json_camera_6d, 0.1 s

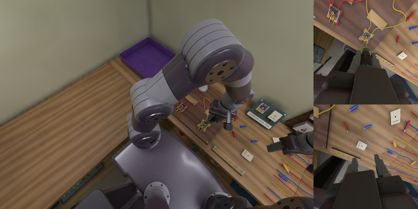R 518 194 549, 1 48 88, 99 14 -9, 52. L 278 67 626, 1 48 88, 93 32 -18, 30. Base. Camera 747, 0 -48 -88
{"right": {"position": [0.518, 0.194, 0.549], "rotation": [0.166, -0.867, 0.471, 0.986, 0.141, -0.088], "gripper": 0.052}, "left": {"position": [0.278, 0.067, 0.626], "rotation": [0.363, -0.820, 0.443, 0.932, 0.317, -0.178], "gripper": 0.030}, "base": [0.000, 0.000, 0.000]}

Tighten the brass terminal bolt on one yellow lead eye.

{"right": {"position": [0.518, 0.194, 0.549], "rotation": [0.166, -0.866, 0.471, 0.986, 0.141, -0.088], "gripper": 0.052}, "left": {"position": [0.280, 0.068, 0.625], "rotation": [-0.125, -0.868, 0.480, 0.992, -0.112, 0.056], "gripper": 0.021}, "base": [0.000, 0.000, 0.000]}
